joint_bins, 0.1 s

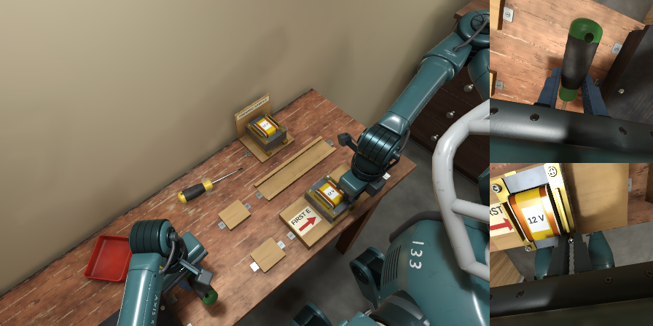R joints 106 32 -104 133 -85 74 -80, 290 -74 81, 0 4 -100, -1 -100 -4, 8. L joints 92 72 -91 112 -82 96 -133, 377 338 87, -14 -3 -99, -12 99 -2, 30. Torso joints 292. Base. Camera 143 298 787, 47 -28 -84, -61 -78 -9

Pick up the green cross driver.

127 129 128 128 128 127 126 53 132 114 131 113 154 141 152 0 128 128 128 128
